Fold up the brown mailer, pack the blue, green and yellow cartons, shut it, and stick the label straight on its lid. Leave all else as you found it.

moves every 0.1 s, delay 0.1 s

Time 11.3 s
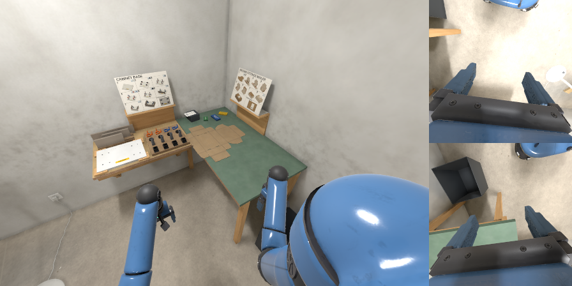C539 R568693366500600500413500451094e547658293 L443685337500600500413500451094e446650260 E471539

hold
E510504
E535515
E568529
E596542
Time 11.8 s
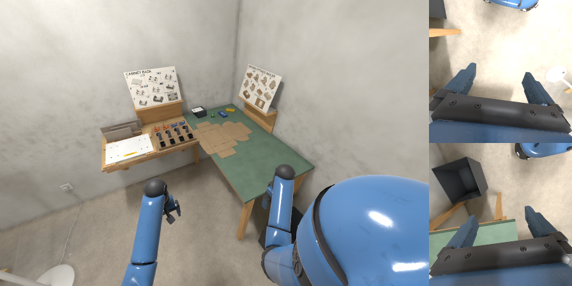C542 R584692357500600500407500463094e555657287 L456684344500600500407500462094e449649268 E478542

E610548
E605546
E582536
E549521
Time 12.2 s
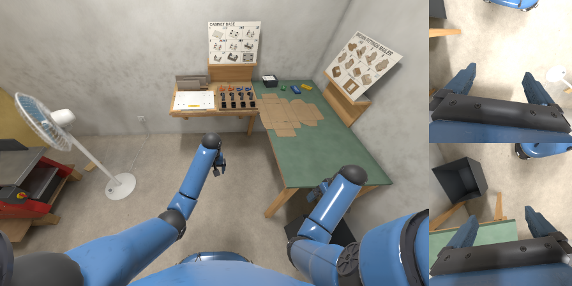C553 R629689310500600500400500507094e572654260 L508681354500600500400500506094e469646288 E504553

hold
hold
hold
hold
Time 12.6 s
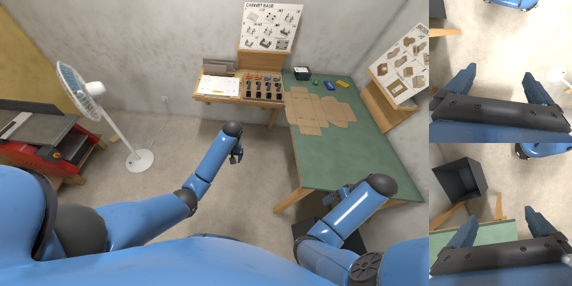C555 R635688300500600500401500515094e574654254 L518681353500600500401500514094e474646291 E508555

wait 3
B501501499
B503502497
B504503496
B505504495
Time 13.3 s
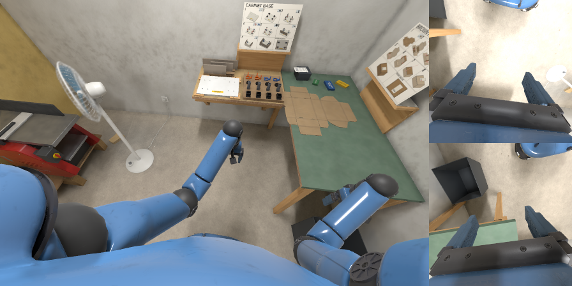C555 R635688301500600500401500515094e574654255 L518680353500600500401500514094e474646291 E508555

B507505493
B509506491
B510507490
B512508489
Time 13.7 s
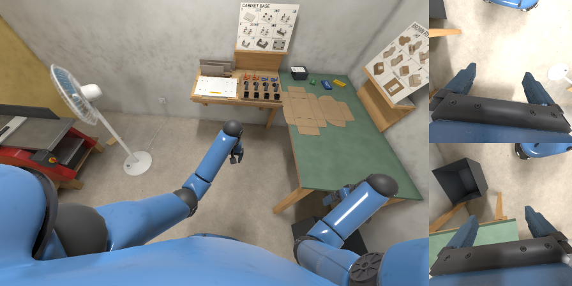C555 R635688300500600500401500515094e574654255 L518680353500600500401500514094e474646291 E508555

B514509487
B515510485
B516511484
B517512483
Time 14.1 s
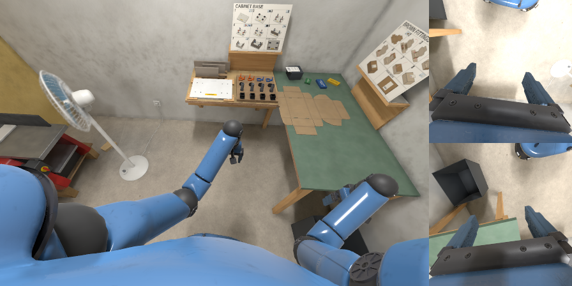C555 R635688300500600500401500515094e574654255 L518681353500600500401500514094e474646291 E508555

B519513481
B520514480
B522515479
B523516477
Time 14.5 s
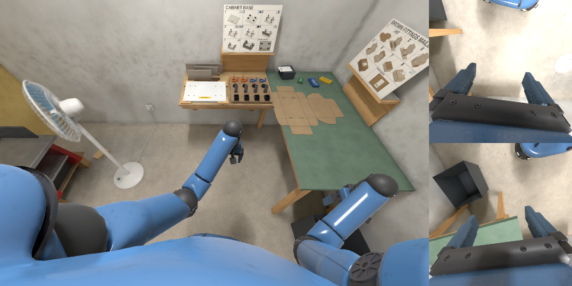C555 R635688301500600500401500515094e574654255 L518680353500600500401500514094e474646291 E508555

B525516476
B525517475
R500500500 B527518473
B528519472
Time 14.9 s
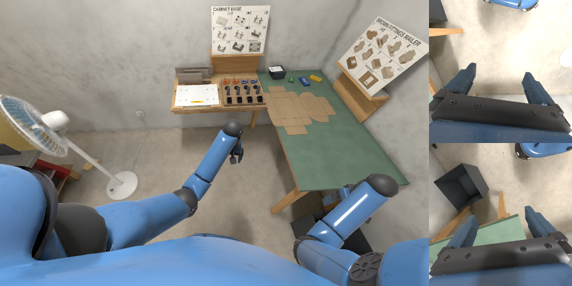C555 R635688300500600500401500515094e574654255 L518681353500600500401500514094e474646291 E508555

B529519472
B530520471
B532521469
B532522468
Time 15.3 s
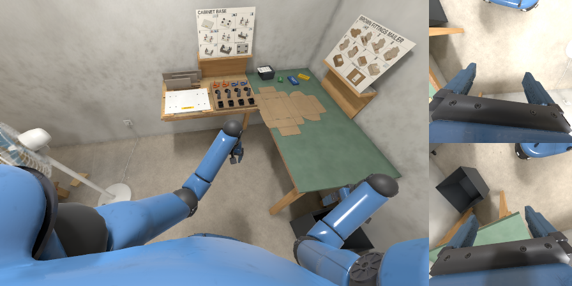C555 R635688300500600500401500515094e574654255 L518681353500600500401500514094e474646291 E508555

B533522467
B534523467
B535523466
B536524465
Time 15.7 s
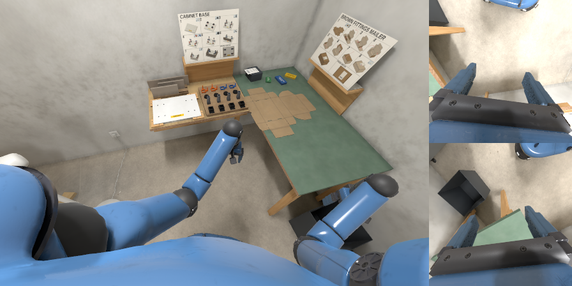C555 R635688300500600500401500515094e574654255 L518681353500600500401500514094e474646291 E508555

B537524464
B537525464
B538525463
B538525462
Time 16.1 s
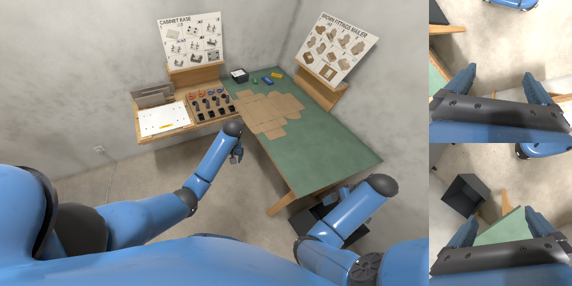C555 R635688300500600500401500515094e574654254 L518681353500600500401500514094e474646291 E508555

B539525462
B539526462
B540526461
B540527461
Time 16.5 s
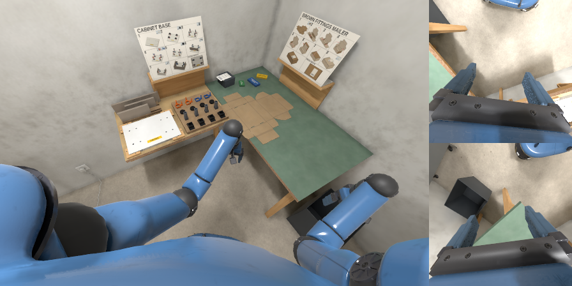C555 R635688300500600500401500515094e574654255 L518681353500600500401500514094e474646291 E508555

B541527461
B541527460
B541526460
B540527460
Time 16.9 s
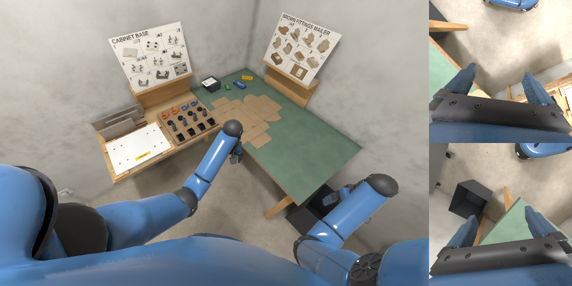C555 R635688300500600500401500515094e575654254 L518681353500600500401500514094e474646291 E508555

B541527460
B541527460
B541526460
B540526461
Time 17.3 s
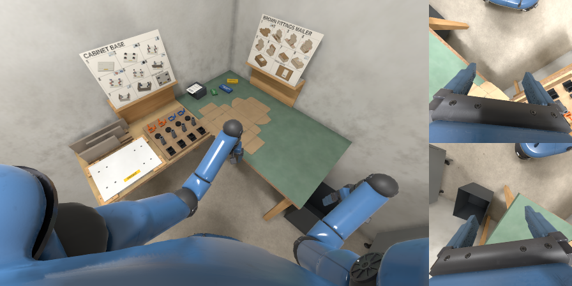C555 R635688300500600500401500515094e574654254 L518681353500600500401500514094e474646291 E508555

B540527461
B540527461
B540526461
B540525461
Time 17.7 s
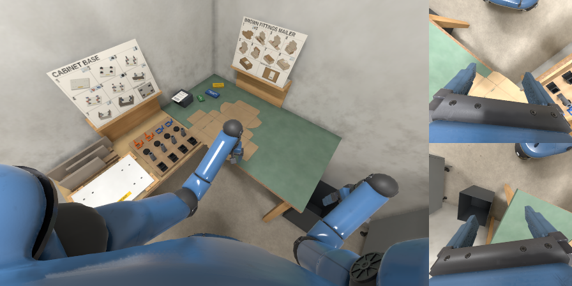C555 R635688300500600500401500515094e574654255 L518681353500600500401500514094e474646291 E508555

B539525462
B538526463
B537525463
B537524463
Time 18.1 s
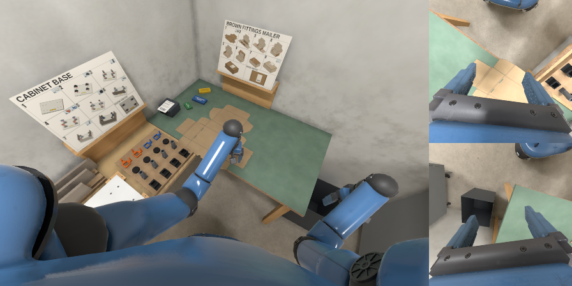C555 R635688300500600500401500515094e574654254 L518681353500600500401500514094e474646291 E508555

B537524465
B536524465
B535523466
B534523467
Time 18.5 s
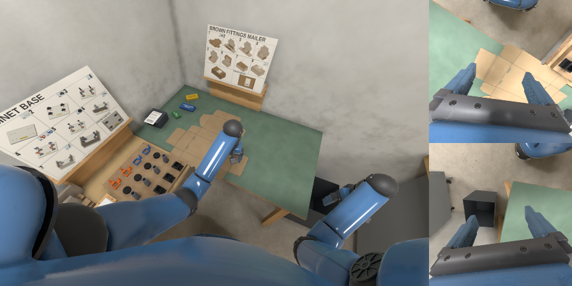C555 R635688300500600500401500515094e574654254 L518681353500600500401500514094e474646291 E508555

B533522468
B532521468
L500499499 B531521469
B530521470
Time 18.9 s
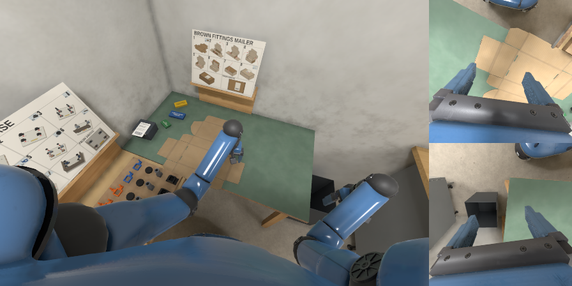C555 R635688300500600500401500515094e574654254 L518681353500600500401500514094e474646291 E508555

B529520472
B528518473
B527518474
B525517475
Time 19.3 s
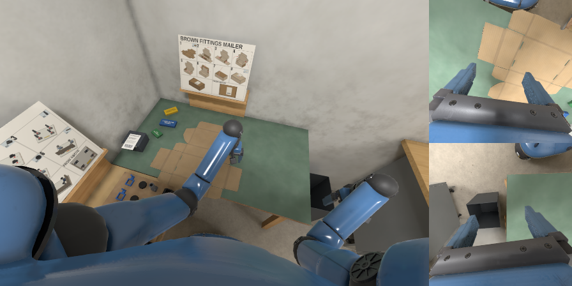C555 R635688300500600500401500515094e574654254 L518681353500600500401500514094e474646291 E508555

B524516476
B523515477
B522515479
B520514480
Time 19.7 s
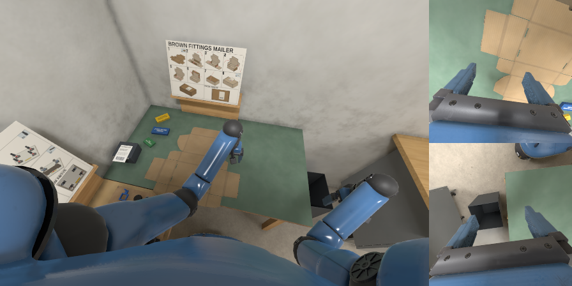C555 R635688300500600500401500515094e574654254 L518681353500600500401500514094e474646291 E508555

B518513481
B517512483
B516511485
B515510486
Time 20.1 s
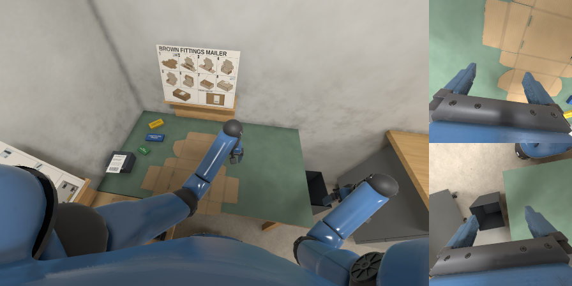C555 R635688300500600500401500515094e574654254 L518681353500600500401500514094e474646291 E508555

B513509487
B511508488
B510507490
B509506492
